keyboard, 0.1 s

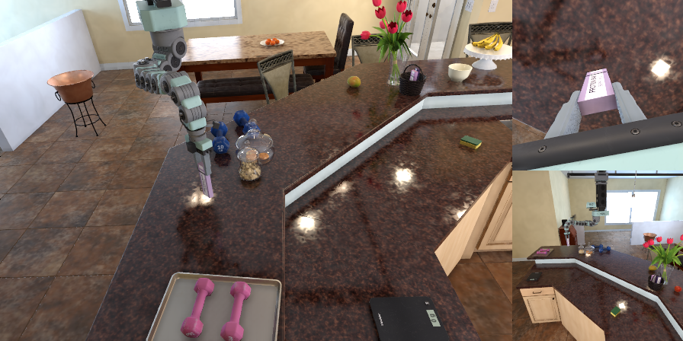R -257 774 1114, 0 100 -1, 70 -1 -72, 45. Base. Camera 1008, -4 58 81, 100 6 0

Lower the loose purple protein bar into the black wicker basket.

> r13 w1 q7 x10
